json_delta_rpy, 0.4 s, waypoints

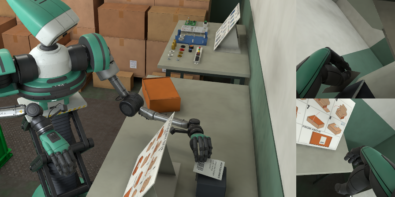R 482 -120 182, 12 3 -99, 96 25 12, 68, tips 15 6 124, 21 88 125, 4 88 126, -12 89 121, -27 90 109. L 653 352 128, 75 -45 -48, -41 24 -88, 0, tips 15 -42 124, 22 -53 125, 4 -53 124, -13 -49 121, -28 -51 110. Base. Camera 1427 -386 993, -73 47 -49, 53 84 2

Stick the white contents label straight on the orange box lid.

{"right": {"position": {"x": -0.1, "y": 0.0, "z": 0.0}, "grip": 0.71, "thumb": {"thumb_x": 0.3, "thumb_y": 0.5, "thumb_z": 0.5}, "index": {"index_x": 0.0, "index_y": 0.2, "index_z": 0.0}, "middle": {"middle_x": -0.1, "middle_y": 0.5, "middle_z": -0.8}, "ring": {"ring_x": 0.0, "ring_y": 0.8, "ring_z": -0.1}, "little": {"little_x": -0.3, "little_y": -0.3, "little_z": 0.5}}, "left": {"position": {"x": 7.8, "y": 7.4, "z": 95.1}, "thumb": {"thumb_x": 0.9, "thumb_y": -10.5, "thumb_z": -3.9}, "index": {"index_x": -1.0, "index_y": 8.1, "index_z": -3.1}, "middle": {"middle_x": 0.1, "middle_y": 1.3, "middle_z": -1.0}, "ring": {"ring_x": 0.1, "ring_y": 0.9, "ring_z": -0.1}, "little": {"little_x": 0.1, "little_y": 0.0, "little_z": 0.0}}, "base": {"forward": 0.0, "left": 0.1, "turn_left": 0.0}}
